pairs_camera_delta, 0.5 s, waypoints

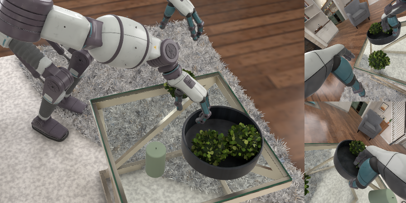R 133 34 1339, -3 69 73, 85 39 -34, 61, tips 22 17 153, 30 100 155, 6 99 155. L 106 -277 1504, -2 69 72, -90 -34 29, 119, tips 22 14 152, 30 -130 154, 6 -130 154. Camera 1692, 2 -69 -72

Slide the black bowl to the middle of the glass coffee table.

R: position x=-3 y=+40 z=+42 grip=-38 thumb thumb_x=+0 thumb_y=+19 thumb_z=+0 index index_x=+0 index_y=-21 index_z=+0 middle middle_x=+0 middle_y=-21 middle_z=+0 | L: position x=+0 y=+0 z=+0
